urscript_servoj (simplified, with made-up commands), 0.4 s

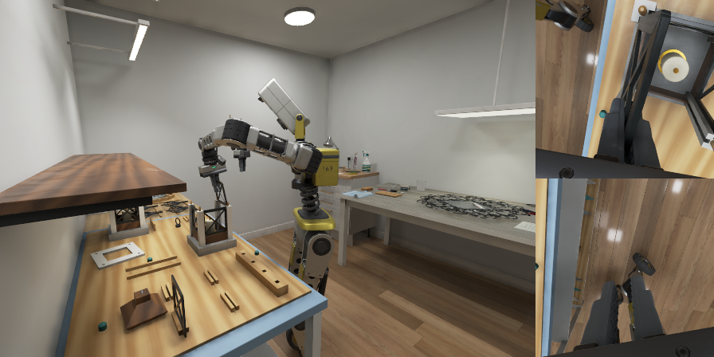R joints 134 81 -116 121 -75 102 -106, 329 -349 290, 0 0 -100, -56 -83 0, 14. L joints 112 21 -108 89 -59 80 2, 428 44 254, -15 -9 -98, 85 49 -18, 4. Torso joints 484. Base. Camera 262 1139 486, -6 -98 -17, -100 6 -1
right: servoj([2.3378, 1.4224, -2.0222, 2.1122, -1.3161, 1.7781, -1.8546])
right: rq_move(222)
left: servoj([1.9538, 0.3642, -1.8907, 1.5599, -1.0240, 1.3982, 0.0279])
left: rq_move(247)
set_torso([0.484])
set_base([0.000, 0.000, 0.0000])

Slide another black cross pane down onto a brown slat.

right: servoj([2.3383, 1.4212, -2.0216, 2.1115, -1.3154, 1.7782, -1.8542])
left: servoj([2.0312, 0.3311, -1.9293, 1.7036, -1.1514, 1.3270, 0.1932])
left: rq_move(255)
set_base([0.000, 0.000, -0.0001])
